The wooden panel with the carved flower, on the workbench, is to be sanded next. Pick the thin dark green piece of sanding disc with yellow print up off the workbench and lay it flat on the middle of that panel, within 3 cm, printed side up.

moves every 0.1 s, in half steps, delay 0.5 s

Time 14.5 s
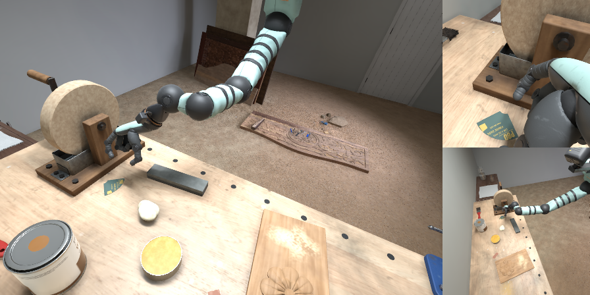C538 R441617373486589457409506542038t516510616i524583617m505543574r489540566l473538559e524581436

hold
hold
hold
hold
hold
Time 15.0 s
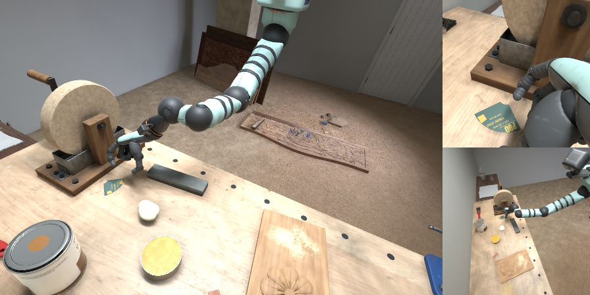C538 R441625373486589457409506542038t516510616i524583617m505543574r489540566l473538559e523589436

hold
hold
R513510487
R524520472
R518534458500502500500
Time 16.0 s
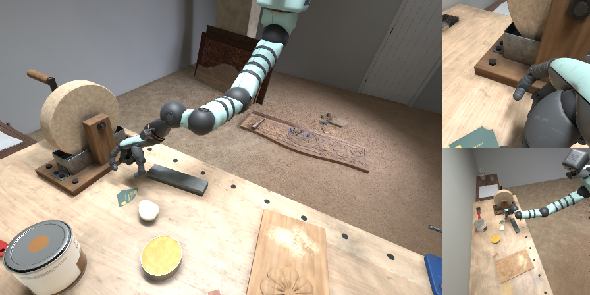C538 R443627370486589457409506542038t516510616i524583617m505543574r489540566l473538559e525589435

R500512498
hold
R502508502t499500500
hold
Ri500501501
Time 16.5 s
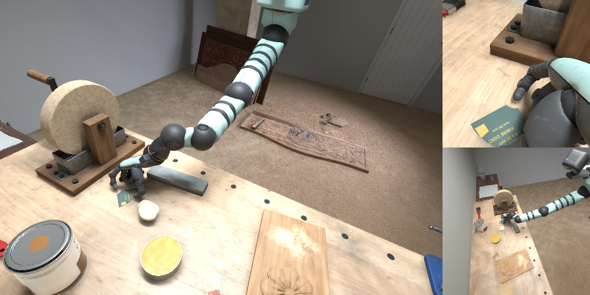C538 R444639362485589458410506544038t516510616i524583617m505543574r489540566l473538559e525583432

R502510502t499502498i500499498
R502516498t500505493i500496493
R501522494i500495493
R502520496t500505495i500494496
R502512502t499506498i499494499
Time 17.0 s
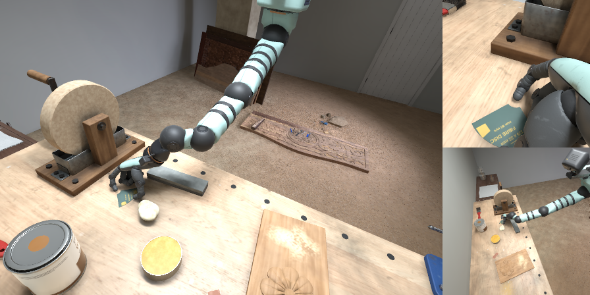C538 R443640361485589457410506544038t516509616i524582617m505543574r489540566l473538559e525583432

hold
Rt499500500i500499500
Rt500503500i500497500m500500499r500500499l500500499
Rt500504499i500496499m500500497r500500497l500500497
R504504504
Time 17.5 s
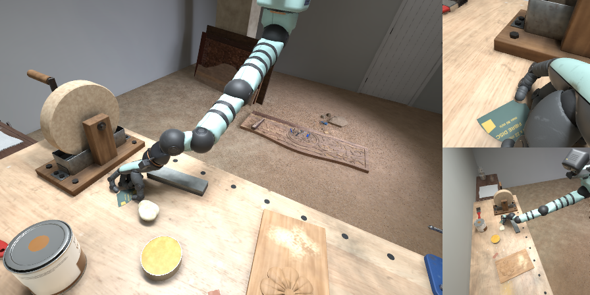C538 R443642360485589457410506544030t517515609i524577609m505543574r489540566l473538559e524580431

R504500504m500500497r500500497
R504492502m500500497r500500497l500500498
R502484500
R500478500m500500497r500500497l500500498
R500478502
R500486500m500500497r500501498l500501498
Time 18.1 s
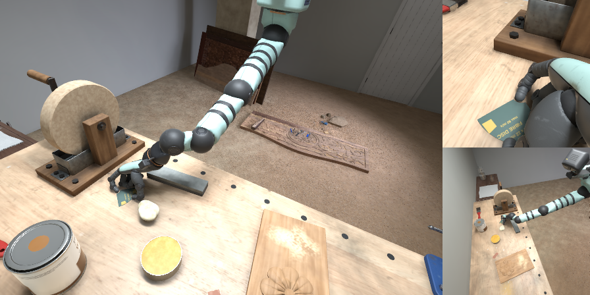C538 R443642360485589457410506543029t516516608i524577609m505543572r489540563l473538557e524580431

hold
hold
Rt501504500m500501498r500501499l500501499
R500498500
R506488497
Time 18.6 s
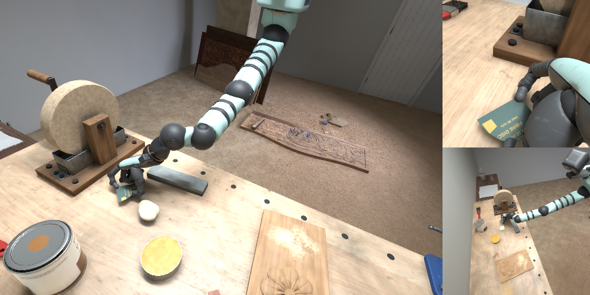C538 R444637361485589457410506543029t515516608i524577609m505544568r489540559l473538554e525581431

R514478495
R525470490498496502500
R537464487496492502500
R555466483494488503500
R566464474492486505500
R580468469491484507500
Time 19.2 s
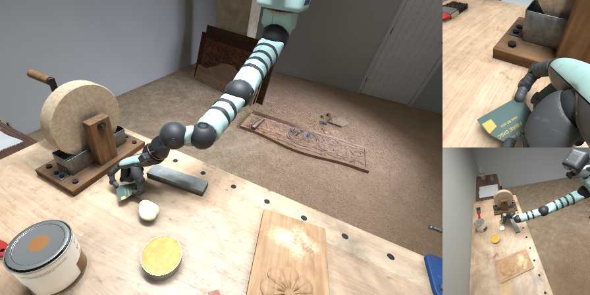C538 R444636360485589457410506543030t516516609i524577609m505545564r488542558l472539552e525581431

R587470466491482507500
R594476468491480507500
R595480464491480507500
R597484463491482507500
R595486464490482505500
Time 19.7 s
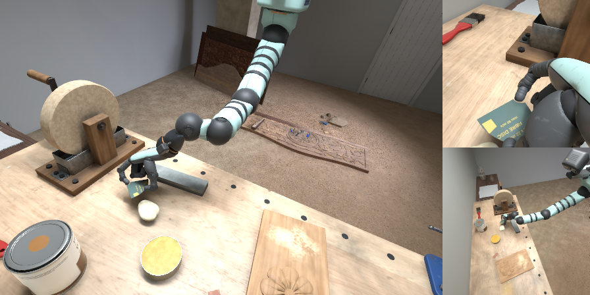C538 R457626356487587452407505535030t516516609i524577609m505545564r488542558l472539552e533589431

R595490464492480505500
R597492463494480505500
R597494461500480502500
R597496459506480499500
R595496460510482499500
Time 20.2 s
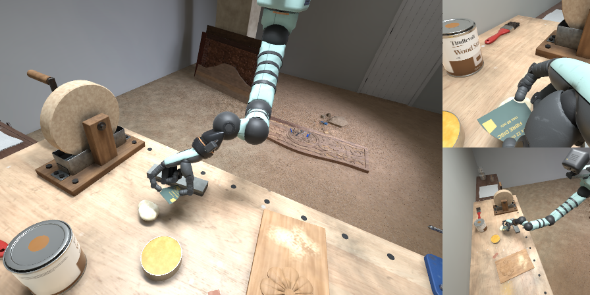C538 R483619346491581442402501518030t516516609i524577609m505545564r488542558l472539552e548599433

R597498459510482499500
R597502459510480499500
R597504461510480499500
R597508461510480499500
R595512460510480499500t502504499r500501499
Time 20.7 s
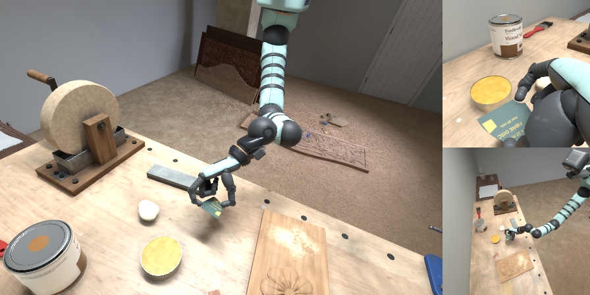C538 R510617336500580440400499498030t516516609i524577609m505545564r488542558l472539552e560601433

R587516464508482499500
R579518467506486497500
R566524474504492498500
R550524480
R533526489
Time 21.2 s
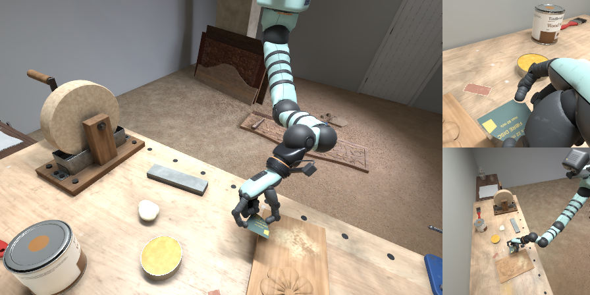C538 R538618325510585449402500480030t516516609i524577609m505545564r488542558l472539552e572593428

R518524494
R506516497
hold
hold
hold
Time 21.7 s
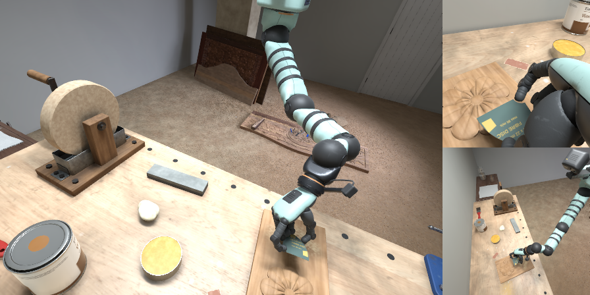C538 R559624317516588455405502470030t517516609i524577609m505545564r488543557l472539552e580585425

R496514500
R490530501500500498500
R490538501500500496500
R492534501
R496526500500500498500
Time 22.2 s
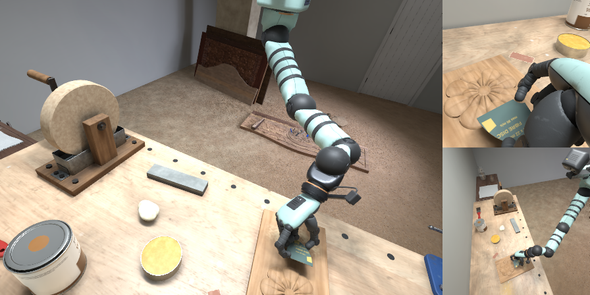C538 R561627316516588455405502470030t517516609i524577609m505545564r488543557l472539552e581585425

R498518500
R500510500
hold
R500506502
hold
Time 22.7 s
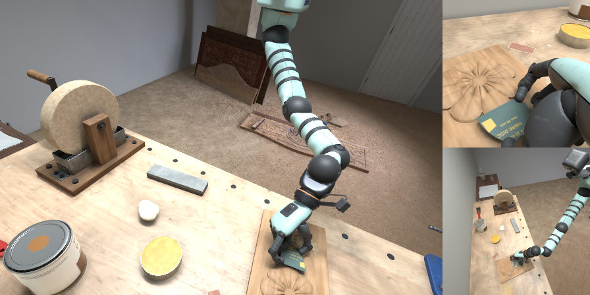C538 R559635316518587455405504470030t517516609i524577609m505545564r488543557l472539552e579589427

Rt500503500
R500504502t500501500i500499500
R500502502502500500500t500500501i500501500
R498500504t500499501i500501501
R498496504t500498502i500501502
R498490504t500498503i500502503
R500484504t499496505i500504506m500499504r500499503l500499503
R499480506t499493510i501507510m500500506r500498506l500499504
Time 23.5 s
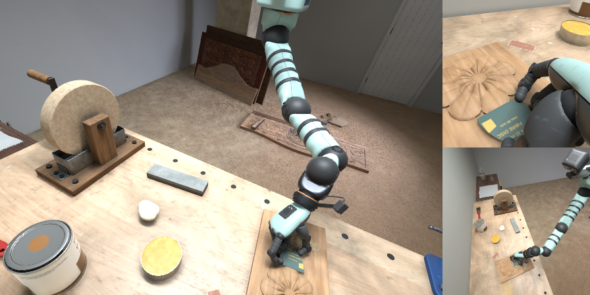C538 R559636316518587454405504470030t517516608i524577609m505545564r488543557l472539552e578590427

R497474510t499491512i501510513m500499507r500498507l500499505
R497466514500496504500t499491509m500500506r500499505l500499504
R498462518499490508500t500490504i501509504r500499503l500499503
R500462522497484512500t500489501i501510501r500500502
R500464526495480516500t500490500i501512500m500500501l500500501
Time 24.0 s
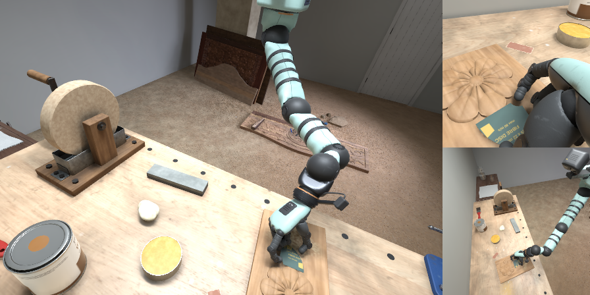C538 R559634318518587455405505470036t516512613i524581614m505544566r488542558l473539554e578590427

R501460532494476519500t500491499i501510499r500500501
R501458536494474521500t500493499
R503462536496474520500
R505466536496476518500
R503472532495480516500
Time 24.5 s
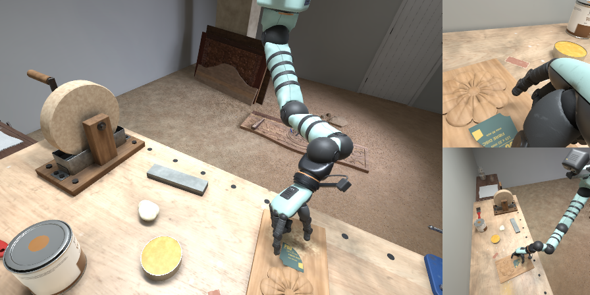C538 R558624323516588455408497461060t515496624i525598626m505544573r489540565l473537559e579595430

R502478526497484514500
R501482516499488510500
R501488512499492506500
hold
hold
